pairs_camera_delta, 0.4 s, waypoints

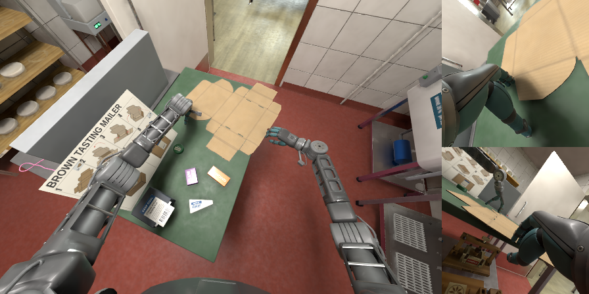R 263 -47 794, -51 -3 86, -63 -67 -40, 26, tips 15 27 124, 21 67 125, 4 67 125, -12 68 122. L -191 -188 843, -24 41 88, -8 89 -44, 96, tips 15 12 123, 21 -105 124, 5 -106 125, -13 -107 122. Base. Head 5 66. Camera 1568, 0 -41 -91

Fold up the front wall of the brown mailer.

R: position x=+0 y=-1 z=+0 grip=-1 index index_x=+0 index_y=+0 index_z=-1 middle middle_x=+0 middle_y=+0 middle_z=+0 ring ring_x=+0 ring_y=+0 ring_z=+0 | L: position x=+2 y=+2 z=+1 rotation rx=-0.6 ry=+0.2 rz=+0.2 thumb thumb_x=+1 thumb_y=+0 thumb_z=+0 index index_x=+2 index_y=+9 index_z=+2 middle middle_x=+0 middle_y=+1 middle_z=+0 | base forward=+0 left=+0 turn_left=+0.0
